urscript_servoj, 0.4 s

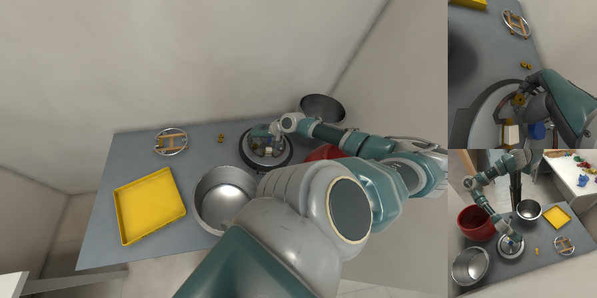R joints -62 54 39 103 89 -37 -38, 286 -489 100, 0 -1 -100, 97 22 -1, 18, tips 16 30 123, 24 64 125, 6 62 125, -10 43 56, -22 42 51. Torso joints 773. Base. Head -48 56. Camera 97 -59 733, 37 -41 -83, -74 -67 0
servoj([-1.0774, 0.9456, 0.6873, 1.8040, 1.5579, -0.6372, -0.6689])
rq_move(207)
set_thumb([0.016, 0.030, 0.123])
set_index([0.024, 0.064, 0.125])
set_middle([0.006, 0.062, 0.125])
set_ring([-0.010, 0.043, 0.056])
set_little([-0.022, 0.042, 0.051])
set_torso([0.773])
set_base([0.000, 0.000, 0.0000])
set_head([-0.8382, 0.9764])

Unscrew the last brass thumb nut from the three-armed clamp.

servoj([-0.7329, 1.0296, 0.5451, 1.5135, 1.8433, -1.2237, -1.5623])
rq_move(246)
set_thumb([0.017, 0.055, 0.114])
set_index([0.022, 0.050, 0.120])
set_middle([0.006, 0.049, 0.119])
set_ring([-0.011, 0.044, 0.055])
set_base([0.000, 0.000, -0.0001])
set_head([-0.8371, 0.9764])
